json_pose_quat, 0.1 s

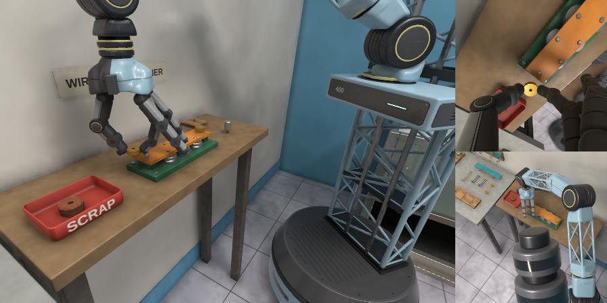R 815 72 86, -3 1 -100, -98 22 4, 23, tips 0 -26 175, 30 102 173, 0 21 178, -30 107 171. Camera 785 585 307, -31 -85 -43, -95 32 4
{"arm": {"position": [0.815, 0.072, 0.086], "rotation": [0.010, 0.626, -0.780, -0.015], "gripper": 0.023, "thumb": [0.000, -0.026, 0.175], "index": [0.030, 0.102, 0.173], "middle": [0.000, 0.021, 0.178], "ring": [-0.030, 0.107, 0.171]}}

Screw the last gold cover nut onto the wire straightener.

{"arm": {"position": [0.797, 0.057, 0.096], "rotation": [0.015, 0.764, -0.645, -0.016], "gripper": 0.009, "thumb": [0.000, -0.017, 0.173], "index": [0.030, 0.100, 0.175], "middle": [0.000, 0.008, 0.173], "ring": [-0.030, 0.108, 0.170]}}
